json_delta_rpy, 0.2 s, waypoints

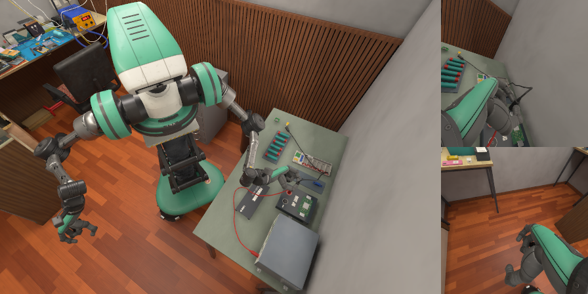R 401 -445 134, 46 17 -87, -13 -96 -26, 37, tips 15 11 114, 15 83 114, 6 44 74, -10 40 66, -22 39 59. L 575 380 151, 77 51 -38, 54 -84 -1, 3, tips 20 -33 106, 18 -57 108, 7 -45 63, -10 -43 56, -22 -41 51. Base. Camera 758 -49 945, -51 23 -83, 43 90 -2

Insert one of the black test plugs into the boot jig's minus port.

{"right": {"position": {"x": 0.0, "y": 0.0, "z": 0.1}, "thumb": {"thumb_x": 0.0, "thumb_y": 0.3, "thumb_z": -0.2}, "index": {"index_x": 0.0, "index_y": 0.0, "index_z": 0.1}, "middle": {"middle_x": 0.0, "middle_y": 0.0, "middle_z": 0.1}, "ring": {"ring_x": 0.0, "ring_y": -0.6, "ring_z": -0.4}, "little": {"little_x": 0.3, "little_y": 0.0, "little_z": -0.6}}, "left": {"position": {"x": 0.0, "y": -0.4, "z": -0.2}, "rotation": {"roll": 0.1, "pitch": 0.0, "yaw": -0.1}, "grip": 0.00, "thumb": {"thumb_x": -0.9, "thumb_y": -4.0, "thumb_z": -2.0}, "index": {"index_x": 1.0, "index_y": 6.1, "index_z": -4.0}, "middle": {"middle_x": 0.0, "middle_y": 0.3, "middle_z": 0.6}, "ring": {"ring_x": -0.2, "ring_y": 0.3, "ring_z": 0.1}, "little": {"little_x": 0.6, "little_y": 0.2, "little_z": 0.3}}}
